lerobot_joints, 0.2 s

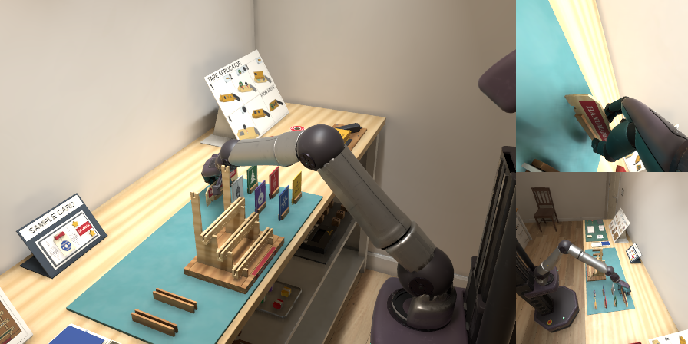R joints 9 44 -27 72 -9 21 -16, 655 -358 38, -11 -58 -81, 98 -19 0, 25, tips 15 26 124, 24 67 125, 6 67 125, -10 40 66, -22 39 59. Torso joints 501. Base. Camera 160 902 796, 25 -84 -47, -96 -27 -2
{"j1.pos": 8.8, "j2.pos": 44.1, "j3.pos": -26.5, "j4.pos": 72.4, "j5.pos": -8.6, "j6.pos": 20.9, "j7.pos": -15.7, "grip.pos": 26, "thumb_x.pos": 14.7, "thumb_y.pos": 26.5, "thumb_z.pos": 124.2, "index_x.pos": 23.7, "index_y.pos": 66.6, "index_z.pos": 125.3, "middle_x.pos": 6.5, "middle_y.pos": 66.8, "middle_z.pos": 125.4, "ring_x.pos": -10.0, "ring_y.pos": 39.9, "ring_z.pos": 65.7, "little_x.pos": -21.6, "little_y.pos": 38.9, "little_z.pos": 59.4, "t1.pos": 500.7, "forward.pos": 0.0, "left.pos": 0.0, "turn_left.pos": 0.0}

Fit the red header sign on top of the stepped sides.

{"j1.pos": 8.8, "j2.pos": 44.1, "j3.pos": -26.5, "j4.pos": 72.4, "j5.pos": -8.6, "j6.pos": 20.9, "j7.pos": -15.7, "grip.pos": 16, "thumb_x.pos": 14.7, "thumb_y.pos": 31.4, "thumb_z.pos": 124.3, "index_x.pos": 23.7, "index_y.pos": 61.7, "index_z.pos": 125.3, "middle_x.pos": 6.5, "middle_y.pos": 61.8, "middle_z.pos": 125.4, "ring_x.pos": -10.0, "ring_y.pos": 40.0, "ring_z.pos": 65.6, "little_x.pos": -21.4, "little_y.pos": 38.9, "little_z.pos": 59.4, "t1.pos": 500.7, "forward.pos": 0.0, "left.pos": 0.0, "turn_left.pos": 0.0}
